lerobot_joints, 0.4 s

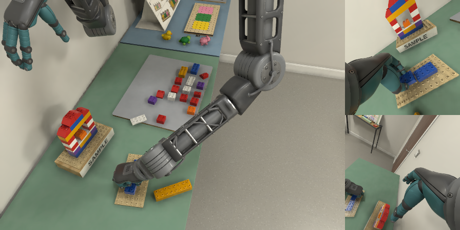R joints 5 -7 -31 142 -24 -115 14, 380 -85 475, 0 0 -100, 100 0 0, 96, tips 15 -12 123, 21 106 124, 4 106 125, -13 107 122. L joints 9 22 -39 74 58 -44 -60, 418 105 48, 1 0 -100, -35 94 0, 25, tips 15 -26 124, 24 -65 126, 8 -66 125, -10 -44 55. Torso joints 624. Base. Camera 653 391 800, -56 -31 -77, -47 88 0
{"right_j1.pos": 5.1, "right_j2.pos": -7.0, "right_j3.pos": -31.3, "right_j4.pos": 142.0, "right_j5.pos": -23.6, "right_j6.pos": -114.8, "right_j7.pos": 14.1, "right_grip.pos": 100, "right_thumb_x.pos": 14.9, "right_thumb_y.pos": -12.0, "right_thumb_z.pos": 123.1, "right_index_x.pos": 21.1, "right_index_y.pos": 105.6, "right_index_z.pos": 124.2, "right_middle_x.pos": 3.9, "right_middle_y.pos": 106.3, "right_middle_z.pos": 125.3, "right_ring_x.pos": -12.6, "right_ring_y.pos": 106.7, "right_ring_z.pos": 121.6, "left_j1.pos": 8.9, "left_j2.pos": 21.8, "left_j3.pos": -38.8, "left_j4.pos": 73.6, "left_j5.pos": 58.2, "left_j6.pos": -43.9, "left_j7.pos": -60.2, "left_grip.pos": 26, "left_thumb_x.pos": 15.3, "left_thumb_y.pos": -25.7, "left_thumb_z.pos": 124.0, "left_index_x.pos": 24.1, "left_index_y.pos": -65.4, "left_index_z.pos": 125.5, "left_middle_x.pos": 7.6, "left_middle_y.pos": -66.2, "left_middle_z.pos": 124.7, "left_ring_x.pos": -10.1, "left_ring_y.pos": -43.6, "left_ring_z.pos": 55.5, "t1.pos": 624.4, "forward.pos": 0.0, "left.pos": 0.0, "turn_left.pos": 0.0}

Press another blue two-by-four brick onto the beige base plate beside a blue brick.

{"right_j1.pos": 5.1, "right_j2.pos": -7.0, "right_j3.pos": -31.4, "right_j4.pos": 142.0, "right_j5.pos": -23.6, "right_j6.pos": -114.8, "right_j7.pos": 14.1, "right_grip.pos": 100, "right_thumb_x.pos": 14.9, "right_thumb_y.pos": -12.0, "right_thumb_z.pos": 123.1, "right_index_x.pos": 21.1, "right_index_y.pos": 105.6, "right_index_z.pos": 124.3, "right_middle_x.pos": 3.9, "right_middle_y.pos": 106.3, "right_middle_z.pos": 125.3, "right_ring_x.pos": -12.6, "right_ring_y.pos": 106.7, "right_ring_z.pos": 121.6, "left_j1.pos": 8.8, "left_j2.pos": 20.4, "left_j3.pos": -38.7, "left_j4.pos": 70.8, "left_j5.pos": 57.8, "left_j6.pos": -42.3, "left_j7.pos": -59.7, "left_grip.pos": 11, "left_thumb_x.pos": 21.3, "left_thumb_y.pos": -65.8, "left_thumb_z.pos": 105.9, "left_index_x.pos": 21.2, "left_index_y.pos": -43.8, "left_index_z.pos": 117.7, "left_middle_x.pos": 5.7, "left_middle_y.pos": -47.5, "left_middle_z.pos": 116.5, "left_ring_x.pos": -10.1, "left_ring_y.pos": -43.7, "left_ring_z.pos": 55.5, "t1.pos": 624.4, "forward.pos": -0.2, "left.pos": -0.1, "turn_left.pos": 0.0}
